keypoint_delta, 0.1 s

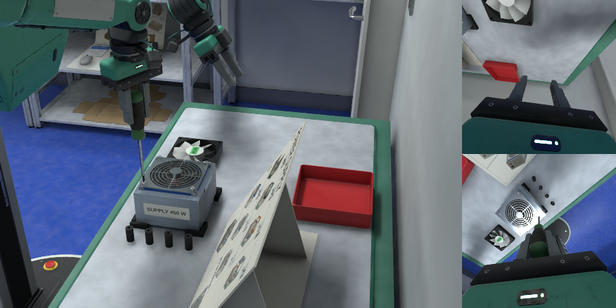R -187 526 1029, 1 100 0, -69 1 -73, 29. L 5 593 1360, 54 82 -17, 30 0 95, 50. Base. Camera 795, 0 52 86, 100 0 0

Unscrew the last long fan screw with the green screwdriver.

R501499501485500471514499528 L500500500 B500500500
